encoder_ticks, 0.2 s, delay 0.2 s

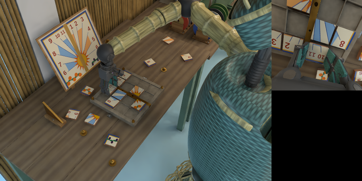R joints 94 21 77 103 -88 -78 -109, 673 90 51, 0 0 -100, -18 98 1, 56. Torso joints 653. Base. Camera -109 682 1095, 47 -48 -74, -71 -71 0
3121,2282,2927,3217,1045,1161,810,56,653,0,0,2048

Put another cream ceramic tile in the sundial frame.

3120,2280,2920,3219,1037,1165,815,53,653,0,0,2048
